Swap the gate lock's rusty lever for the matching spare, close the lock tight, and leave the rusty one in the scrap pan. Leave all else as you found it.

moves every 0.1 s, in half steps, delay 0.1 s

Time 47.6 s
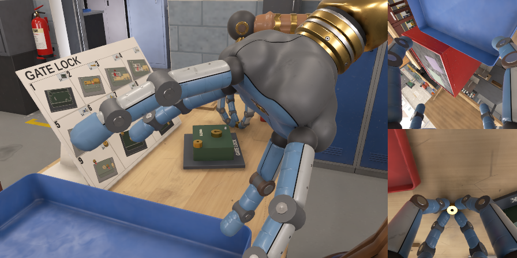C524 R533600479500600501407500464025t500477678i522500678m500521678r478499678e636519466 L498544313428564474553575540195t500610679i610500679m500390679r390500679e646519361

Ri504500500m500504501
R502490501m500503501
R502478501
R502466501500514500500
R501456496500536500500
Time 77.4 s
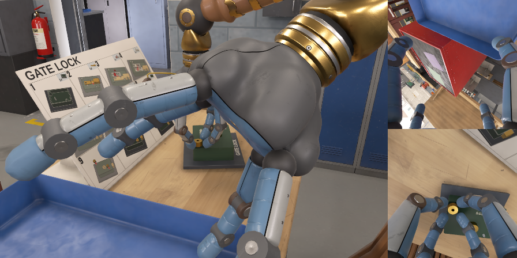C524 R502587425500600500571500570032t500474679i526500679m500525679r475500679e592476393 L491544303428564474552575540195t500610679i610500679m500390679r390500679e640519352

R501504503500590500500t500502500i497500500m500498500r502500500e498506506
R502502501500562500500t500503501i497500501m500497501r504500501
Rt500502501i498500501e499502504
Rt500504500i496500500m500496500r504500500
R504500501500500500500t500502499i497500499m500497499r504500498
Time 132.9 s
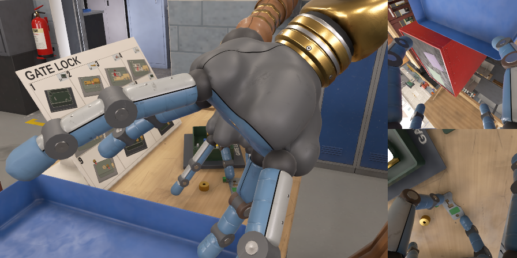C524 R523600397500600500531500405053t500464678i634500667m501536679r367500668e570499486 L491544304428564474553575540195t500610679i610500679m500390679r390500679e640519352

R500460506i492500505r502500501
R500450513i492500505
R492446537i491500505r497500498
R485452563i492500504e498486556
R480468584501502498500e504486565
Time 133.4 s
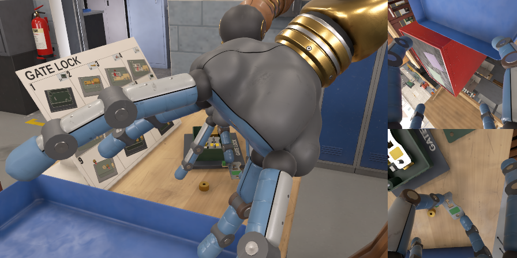C524 R521588403499600500531500405053t500464678i621500674m501536679r375500674e570497496 L491545303428564474553575540195t500610679i610500679m500390679r390500679e640519352

R479484594i495500502e512488565
R477492598e516488565
R478494596e516486560
R479494586
R484494573501502498500
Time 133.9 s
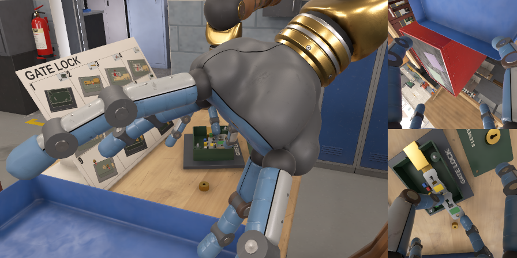C524 R515584428500600500530500405053t500464678i616500677m501536679r374500673e575494513 L491544304428564474553575540195t500610679i610500679m500390679r390500679e640519352

R490504549
R495514526
R499512508
R501502503
R502498501
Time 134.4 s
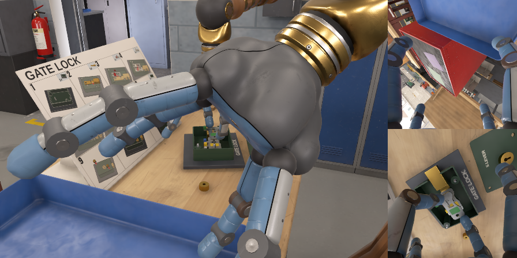C524 R512586437501600500529499404053t500464678i615500677m501536679r374500673e576493517 L491544304428564474553575540195t500610679i610500679m500390679r390500679e640519352

hold
R502500501
R503506499499502502500
R501514496501504503500
R501516496501504503500
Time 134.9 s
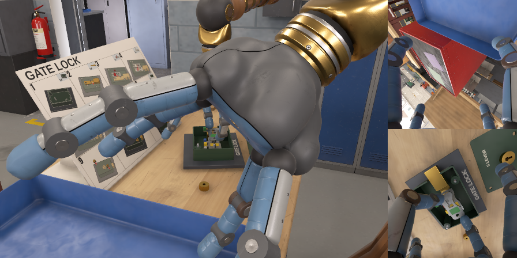C524 R512588437500600500528500404053t500464678i615500677m501536679r374500673e577494516 L491544304428564474553575540195t500610679i610500679m500390679r390500679e640519352

R501514496
R503512499500502500500
R502510501
R502508501
R502506501499500502500
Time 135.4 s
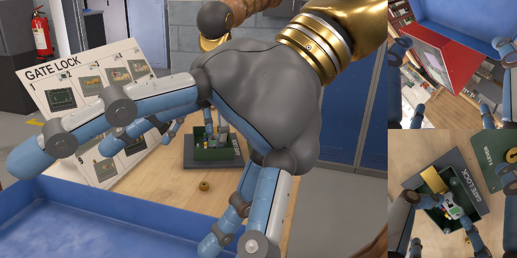C524 R512591437500600500526500403053t500464678i615500677m501536679r374500673e577495514 L491544304428564474553575540195t500610679i610500679m500390679r390500679e640519352

R502504501
hold
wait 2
R502498501
hold
Rt500518492i503500499m499473487r495500496
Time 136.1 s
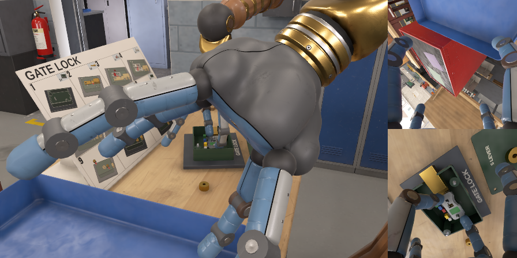C524 R512592437499600500526500403053t500464678i616500677m501536679r374500673e578495514 L491544304428564474553575540195t500610679i610500679m500390679r390500679e640519352

R502496501t500509496i514500493m499485493
Rt500499499i519500489m499499498r487500490
R502496501t500495500i521500487m499505500r478500483
R502488501t500495501i518500487
R502476501t500496501m499505501r487500489
R502470501m500502501r496500496
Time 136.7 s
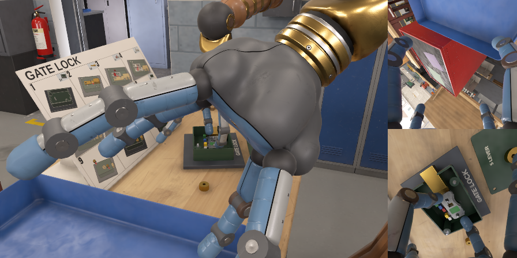C524 R512590437499600500526500403061t500460679i643500660m500540678r356500659e578495515 L491544304428564474553575540195t500610679i610500679m500390679r390500679e640519352

R502472501501500498500i504500497
R502480501r497500497
R502490501i502500498r497500497
Rt500501500
hold
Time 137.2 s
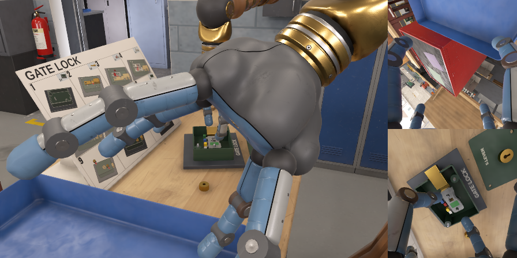C524 R512585437500600500526500403063t500459679i646500657m500541679r358500661e577494516 L491544304428564474553575540195t500610679i610500679m500390679r390500679e640519352

hold
Rr497500497
hold
R503500499
Rr497500497
R503498499
Rr497500497
Rr497500497
Rt500499500r492500493
Rt500490503i495500504m500509502r496500496
Rt500469506i484500512m500531505r509500505
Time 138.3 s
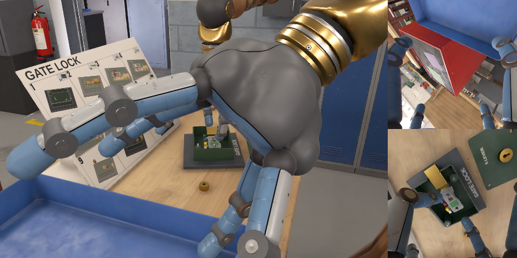C524 R512585437500600500526500403064t500459679i646500658m500542679r359500662e577494516 L491544304428564474553575540195t500610679i610500679m500390679r390500679e640519352

Rt500445503i472500518m500553503r524500515
Rt500448497i470500516m500556497r525500513
Rt500466494i479500510m500538494r516500506
Rt500482495r508500501
Rt500492498
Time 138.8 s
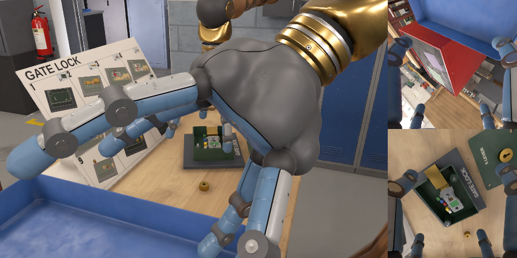C524 R512585437500600500526500403193t500394680i612500678m500606680r390500679e577494516 L491544304428564474553575540195t500610679i610500679m500390679r390500679e640519352

hold
Rt500501500
Rt500506500i497500500m500498500r503500500
R504494501500502500500t500511500i491500500m500492500r508500500
R506490502500506500500t500512500i488500500m500488500r512500500
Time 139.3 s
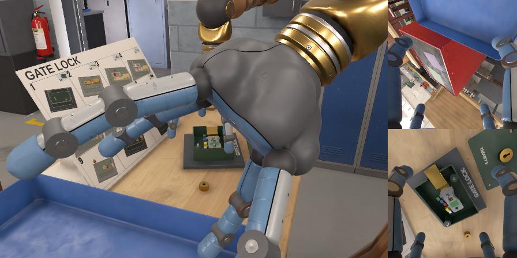C524 R512585437500600500526500403191t500395679i605500679m500605679r395500679e577494516 L491544304428564474553575540195t500610679i610500679m500390679r390500679e640519352

R510488501500510500500t500510500i489500500m500489500r511500500
R514490503500514500500t500506500i489500500m500489500r511500500
R523494506500518500500t500505500i489500500m500489500r511500500
R532496506500520500500t500505500i489500500m500489500r511500500
R538498506500520500500t500506500i489500500m500489500r511500500
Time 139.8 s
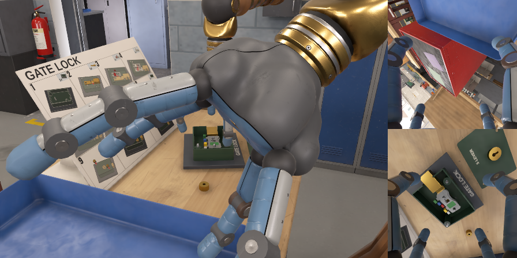C524 R517583438500600500511500401159t500408679i587500679m500587679r413500679e582497517 L491544304428564474553575540195t500610679i610500679m500390679r390500679e640519352

R540500507500520500500t500508500i489500500m500489500r511500500
R539500509500522500500t500508500i489500500m500489500r511500500e533512509
R540500507500522500500t500509500i488500500m500489500r511500500
R540498507500522500500t500509500i488500500m500489500r512500500
R540498507501522498500t500509500i488500500m500488500r512500500
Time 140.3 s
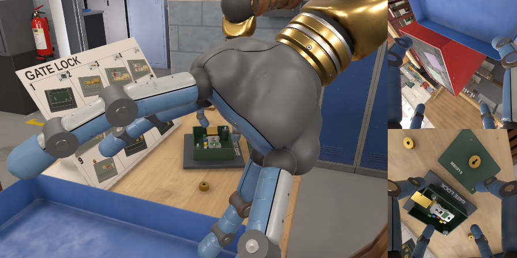C524 R527583440499600500490499400129t500422679i569500679m500570679r430500679e594501520 L491544304428564474553575540195t500610679i610500679m500390679r390500679e640519352

R539500509501522498500t500509500i488500500m500488500r512500500
R538500506500522500500t500510500i488500500m500488500r512500500
R537500508502522501500t500512500i488500500m500487500r512500500
R540500507501522498500t500512500i487500500m500487500r513500500
R540500507501522498500t500512500i487500500m500487500r513500500
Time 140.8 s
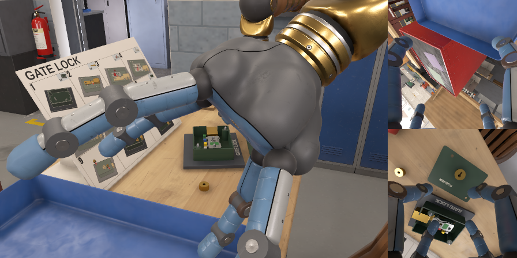C524 R538583442499600500469500405093t500439679i551500679m500551679r449500679e604504522 L491544304428564474553575540195t500610679i610500679m500390679r390500679e640519352

R538500506501522498500t500513500i487500500m500487500r513500500
R535502508500522500500t500513500i487500500m500487500r513500500
R533506507500522500500t500513500i487500500m500487500r513500500
R530508506501522498500t500513499i492500499m500493499r511500499
R524512504501522498500t500513499i493500499m500493499
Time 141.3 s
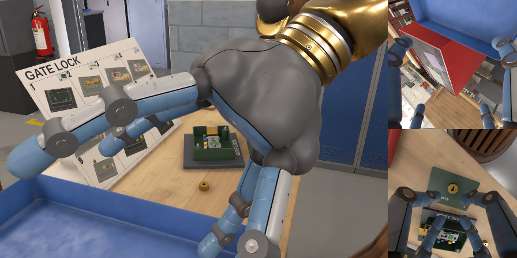C524 R547584444499600500449500414053t500460679i532500679m500532679r468500679e613505524 L491544304428564474553575540195t500610679i610500679m500390679r390500679e640519352

R520518503500522500500t500512500
R518520504500522500500t500503498i492500497m500491497r508500497
R516522503501520498500t500501500i499500500m500498500r501500500
R512522502500518500500t500501500i499500500m500499500r500501500e520510486
R506520500500516500500t500509498i491500496m500491496r509500496
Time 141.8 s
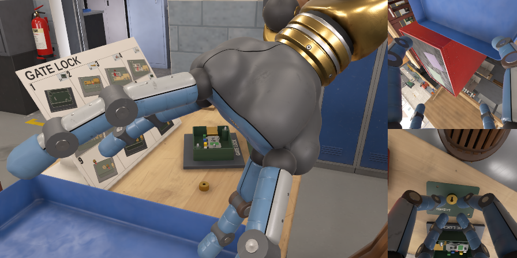C524 R551590444500600500433500426038t500469678i527500678m500526678r474500678e619507522 L491544304428564474553575540195t500610679i610500679m500390679r390500679e640519352

R504518501500512500500t500500501i501500501m500502501r499500501
R503514499502508501500t500501500i499500500m500499500r501500500
R503508499502506501500t500498502i506500503m500506503r494500503
hold
hold
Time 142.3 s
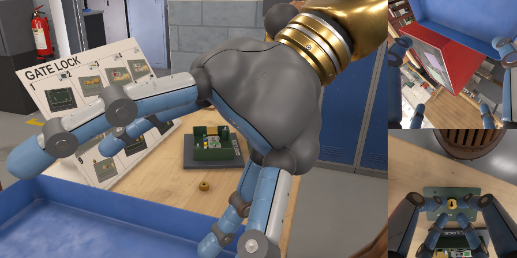C524 R551593444500600501428500431036t500472679i527500679m500527679r474500679e621508520 L491544304428564474553575540195t500610679i610500679m500390679r390500679e640519352

hold
R503508503498502499500
R503516505
R501518504
R500516500
R502514501
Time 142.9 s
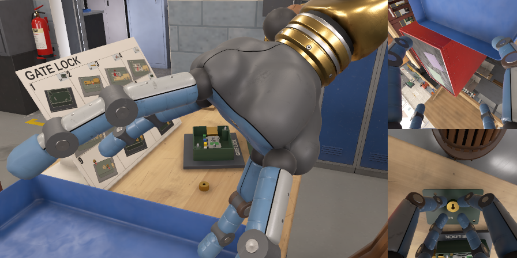C524 R551597445500600500427500432037t500472679i528500679m500528679r473500679e621508520 L491544304428564474553575540195t500610679i610500679m500390679r390500679e640519352

R502512501
hold
hold
Rt500504500i497500500m500497500r503500500
R502500501t500509500i491500500m500491500r509500500
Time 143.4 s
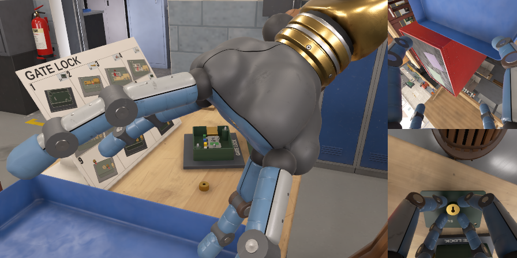C524 R551599445500600500427500432035t500473679i527500679m500527679r473500679e621509520 L491544304428564474553575540195t500610679i610500679m500390679r390500679e640519352

Rt500513500i488500500m500487500r512500500
Rt500512499i488500499m500488499r512500499
Rt500506495i490500493m500490493r509500494
Rt500515488i476500483m500476483r522500484
Rt500523482i465500473m500464472r533499474
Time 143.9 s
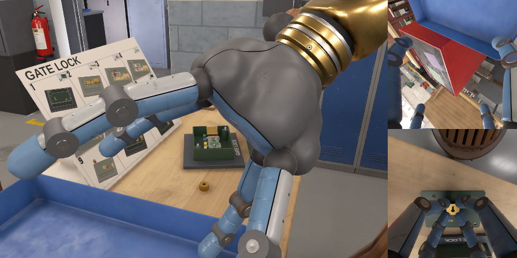C524 R551599445500600500427500432022t500480679i522500679m500521679r480500679e621509520 L491544304428564474553575540195t500610679i610500679m500390679r390500679e640519352

Rt500519488i472501481m500472481r526500482
Rt500516491i476501485m500476485r522500486
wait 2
R503486499
R503474499r520499488
R498462499r519500488e503500503
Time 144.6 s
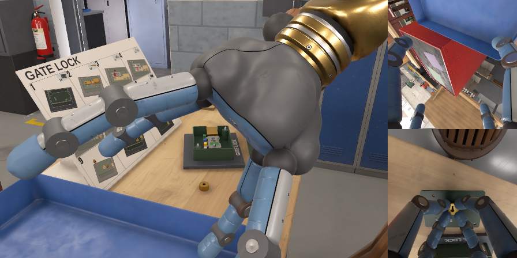C524 R551597445500600500427500432010t500486675i516499676m500515675r484500676e621508520 L491544304428564474553575540195t500610679i610500679m500390679r390500679e640519352

R490444499500498500500t500511492i479501486m500481487r521500486e498500499
R466430495t500512492m501480486r522501486e486504487
R442432491500496500500i477500485m501479486r523501485e471510467
R420454488t500514491i476500484m501478485r524501484e459516446
R408478486500498500500i475500483m501477484r525501483e453518433
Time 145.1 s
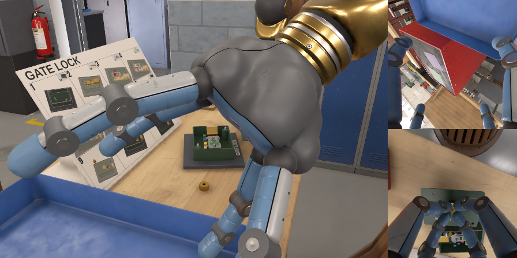C524 R541582444500600500429500430010t500485675i516500676m499515675r484499676e615510514 L491544304428564474552575540195t500610679i610500679m500390679r390500679e640519352

R416492486499498502500t500515490i474500482m501476483r526501482e462520430
R428496488t500516489i473500481m501475482r527501481e464512445
R436496491501498503500i472500480m501474481r528501480e452498467
R435496493t500517488m501473480r529501479e438486483
R430496493501498504500e432480494
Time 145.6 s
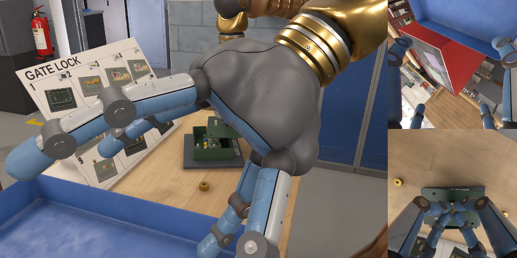C524 R520581441502600500430501429010t500485675i517500676m499515675r484499676e602511501 L491544304428564474553575540195t500610679i610500679m500390679r390500679e640519352

R437500493e439478498
R458510494499498504500e458484499
R480512497
R494504500
hold
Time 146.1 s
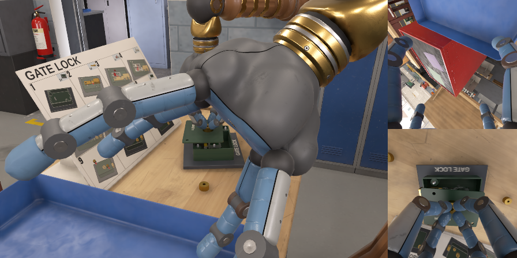C524 R507583439501600500431501428011t500485675i517499676m499515676r483499676e592508500 L491545304428564474553575540195t500610679i610500679m500390679r390500679e640519352

hold
hold
hold
hold
R501498503
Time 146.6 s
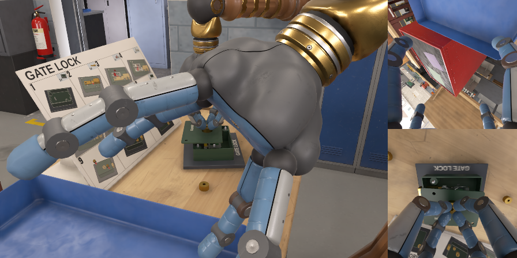C524 R507583439500600499431500428011t500485675i517499676m499515676r484499676e592508500 L491544304428564474553575540195t500610679i610500679m500390679r390500679e640519352

hold
hold
hold
R515496501501496503500
R525498500501494503500
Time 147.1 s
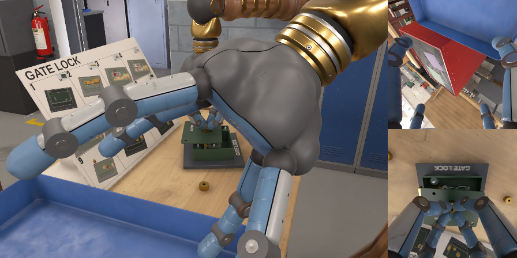C524 R508583439500600500432500427011t500485675i517499676m499515676r484499676e593508501 L491544304428564474553575540195t500610679i610500679m500390679r390500679e640519352

R530500499501492503500
R528500499501492503500
R521502501
R512506502500498500500
R504510499
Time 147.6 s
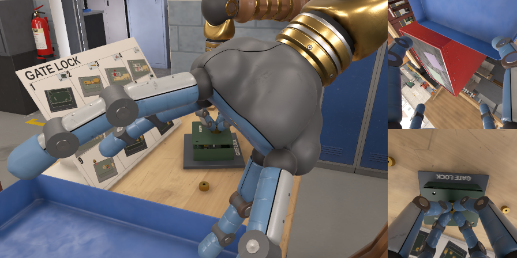C524 R514584439498600500436499423011t500485675i517499676m499515676r484499676e599511501 L491544304428564474553575540195t500610679i610500679m500390679r390500679e640519352

R503510499
R502504501
hold
hold
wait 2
R503498499
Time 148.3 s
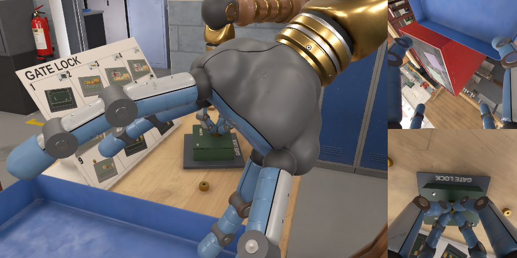C524 R514586439498600500436499423011t500485675i517499676m499515676r484499676e599511500 L491544304428564474553575540195t500610679i610500679m500390679r390500679e640519352

hold
R504496501
R504496501
hold
hold
R502498501t500515490i474501482m501476483r526501482
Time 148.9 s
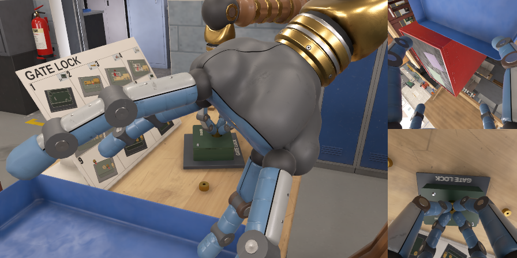C524 R514586439498600500436499423011t500485675i517499676m499515676r484499676e599511500 L491544304428564474553575540195t500610679i610500679m500390679r390500679e640519352

Rt500504496i488501492m501490492r512501492
R502496501t500491502i505501500m501507501r495501500
Rt500487504i512501503m501513504r488501503
Rt500486505i513501504m500515505r486501504
Rt500494502i509500503m500509503r491500503
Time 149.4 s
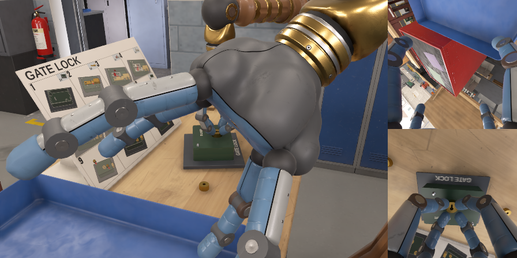C524 R514586439498600500436499423033t500473679i526500678m500526678r474500678e599511500 L491544304428564474553575540195t500610679i610500679m500390679r390500679e640519352

Ri503500501r497500501
hold
Rr501500500
Ri499500500m500499500
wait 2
R502490501
R503482503500496500500t500503500i498500500m500498500r502500500
R511480518500482500500t500507497i491500496m500491496r509500496
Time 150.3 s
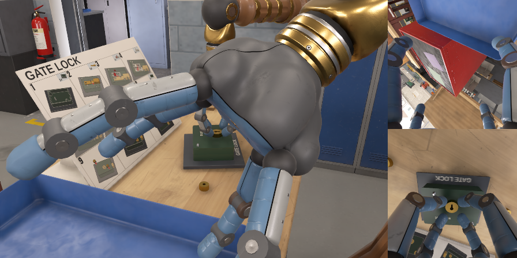C524 R514585439498600500436499423037t500472679i528500679m500528679r472500679e599511501 L491544304428564474553575540195t500610679i610500679m500390679r390500679e640519352

R519480536500466500500t500502500i498500500m500498500r502500500
R530488561501454498500e512480570
R538498580501446498500
R543504593499442497500
R546504594499438496500
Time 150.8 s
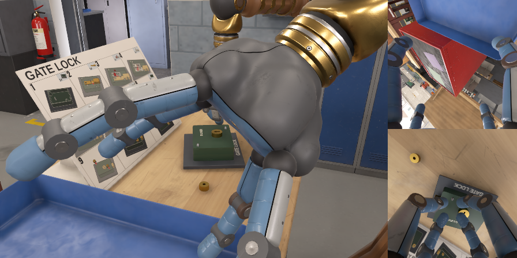C524 R521582454498600500470499404032t500474679i525500679m500525679r475500679e605505521 L491544304428564474553575540195t500610679i610500679m500390679r390500679e640519352

R546506594501436496500
R545512591501434498500
R538530574501434496500
R526548553501436496500
R513548530501450498500
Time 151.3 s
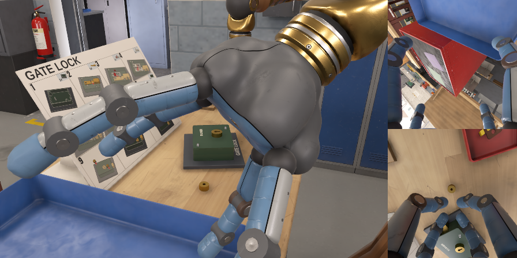C524 R532588477499600500532501405032t500474679i525500679m500525679r475500679e607490544 L491544304428564474552575540195t500610679i610500679m500390679r390500679e640519352

R507536511501470498500
R504518499500486500500
R503504499
hold
hold
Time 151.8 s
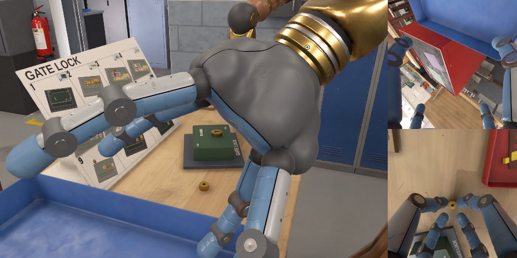C524 R533595479500600500550500414032t500474679i525500679m500525679r475500679e605488545 L491544304428564474553575540195t500610679i610500679m500390679r390500679e640519352

hold
hold
R501498498
hold
R501498498
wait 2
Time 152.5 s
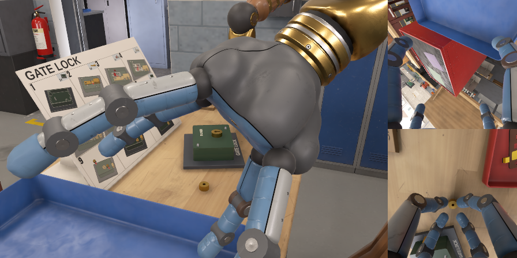C524 R533595479500600500550500413032t500474679i525500679m500525679r475500679e605488545 L491544304428564474553575540195t500610679i610500679m500390679r390500679e640519352

R503508499498500499500
R504516499
R504516499
R503514499
R501514498
R503512499
